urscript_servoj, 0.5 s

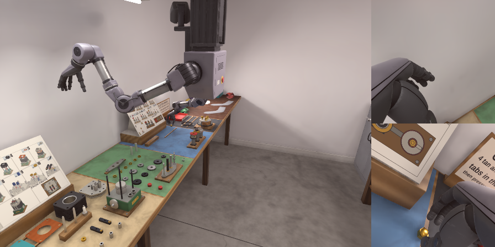R joints 16 30 54 38 -37 -12, 507 -555 858, 0 0 -100, 99 -17 0, 28, tips 15 26 124, 22 68 125, 5 69 125, -11 40 66, -27 37 59. L joints 56 27 95 27 -114 3, 593 424 1370, 0 0 -100, -100 0 0, 96, tips 15 12 123, 26 -105 124, 5 -106 125, -16 -106 122, -40 -102 103. Torso joints 789. Base. Camera -404 1315 1618, 35 -87 -35, -93 -38 0
servoj([0.2729, 0.5158, 0.9415, 0.6565, -0.6514, -0.2151]) # right
rq_move(182) # right
set_thumb([0.015, 0.026, 0.124]) # right
set_index([0.022, 0.068, 0.125]) # right
set_middle([0.005, 0.069, 0.125]) # right
set_ring([-0.011, 0.040, 0.066]) # right
set_little([-0.027, 0.037, 0.059]) # right
servoj([0.9829, 0.4626, 1.6661, 0.4798, -1.9924, 0.0465]) # left
rq_move(0) # left
set_thumb([0.015, 0.012, 0.123]) # left
set_index([0.026, -0.105, 0.124]) # left
set_middle([0.005, -0.106, 0.125]) # left
set_ring([-0.016, -0.106, 0.122]) # left
set_little([-0.040, -0.102, 0.103]) # left
set_torso([0.789])
set_base([0.000, 0.000, 0.0000])

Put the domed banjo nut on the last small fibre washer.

servoj([0.3515, 0.4870, 0.7769, 0.6950, -0.5889, -0.3261]) # right
rq_move(181) # right
set_index([0.023, 0.068, 0.125]) # right
set_little([-0.027, 0.038, 0.060]) # right
servoj([0.9836, 0.4625, 1.6653, 0.4796, -1.9922, 0.0463]) # left
